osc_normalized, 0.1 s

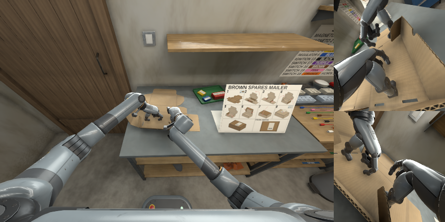R 590 -28 847, 33 8 -94, 92 19 34, 34, tips 18 12 112, 27 81 113, 6 44 75, -13 40 66. L 603 90 807, 0 -1 -100, -17 99 -1, 35, tips 18 -11 111, 27 -80 113, 6 -44 75, -13 -41 67. Base. Head 0 48. Camera 121 1 1424, 67 0 -74, 0 -100 0

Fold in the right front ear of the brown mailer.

[-0.036, -0.077, 0.052, -0.018, 0.042, 0.133, 0.27, 0.000, 0.000, 0.000, 0.000, 0.000, 0.000, 0.000, 0.000, 0.000, 0.000, 0.000, 0.000, 0.000, 0.000, 0.000, 0.000, 0.000, 0.000, 0.34, 0.000, 0.000, 0.000, 0.000, 0.000, 0.000, 0.000, 0.000, 0.000, 0.000, 0.000, 0.000, 0.000, 0.000, 0.000, 0.000, 0.000]
